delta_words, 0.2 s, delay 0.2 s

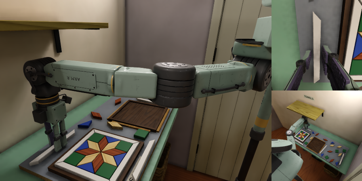R -262 372 465, 0 100 0, 92 0 -39, 27. Base. Camera 1164, 1 37 93, 100 -2 0

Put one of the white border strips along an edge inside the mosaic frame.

R down 1 close 18
